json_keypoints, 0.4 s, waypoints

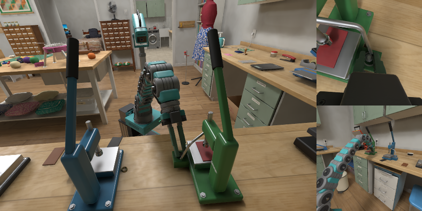R 715 -409 849, 54 -35 -77, -55 -84 0, 16. Camera 908 -711 1237, -59 63 -50, 75 66 -5
{"arm": {"points": [651.1, -366.8, 940.9, 725.2, -393.5, 848.7, 705.4, -423.9, 848.7]}}

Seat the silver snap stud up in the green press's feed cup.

{"arm": {"points": [651.3, -367.3, 939.3, 729.1, -387.7, 846.7, 701.1, -430.6, 846.7]}}
